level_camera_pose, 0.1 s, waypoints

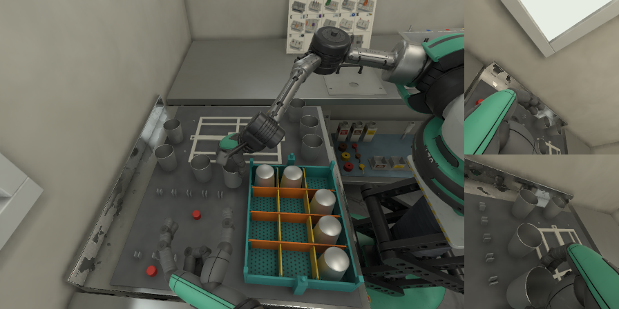R -34 531 429, 0 100 -2, -64 2 76, 52, tips 16 13 124, 24 79 125, 6 80 125, -10 40 65, -21 39 58. L -75 340 168, -4 2 100, 96 -27 4, 80, tips 15 1 125, 24 -94 125, 7 -94 125, -10 -41 66, -22 -39 59. Base. Camera 624, -5 74 67, 100 7 0
R492633357500600498436502576052t500500500i500500500m500500500r500500500l500500500 L481585292496502600596473504080t500500500i500500500m500500500r500500500l500500500 B500500500

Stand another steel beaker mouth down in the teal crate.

R491626356499598482436513576037t501522497i499489499m500486498r500500497l501501497 L481587295496502600596472504081i499500500r500500499 B500499500
